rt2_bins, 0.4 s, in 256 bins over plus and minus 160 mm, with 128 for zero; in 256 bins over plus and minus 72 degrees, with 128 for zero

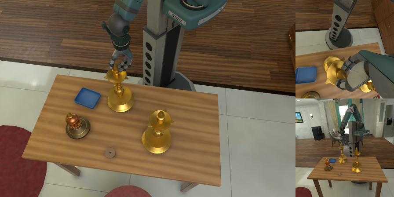R 56 -481 297, -14 -58 -80, 19 78 -60, 31, tips 15 24 124, 21 69 125, 4 72 125. Base. Camera 565 -776 1033, -35 35 -87, 67 74 2

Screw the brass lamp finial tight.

0 130 127 128 128 128 53 212 128 129 128 128 127 128 128 128 128 128 128 128
